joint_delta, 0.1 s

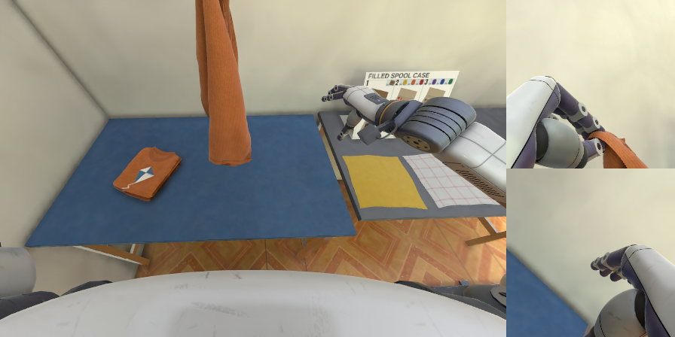R joints 37 70 -30 134 43 -52 42, 527 -226 352, 47 17 -87, 81 30 50, 96, tips 15 -12 123, 21 106 124, 4 106 125, -13 107 122, -28 104 102. L joints 100 50 -59 108 77 -47 34, 566 89 644, 48 -54 -69, -58 39 -71, 0, tips 15 -36 125, 21 -50 126, 7 -48 126, -12 -47 122, -28 -88 110. Torso joints 749. Base. Head 0 54. Camera 123 0 670, 58 0 -81, 0 -100 0

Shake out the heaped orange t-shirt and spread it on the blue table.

R500500500500500501500500t500500500i500500500r500500500l500500500 L518481513471510498483500t504465482i498521490m498510495r500499500l500498499 B500500500 E501500
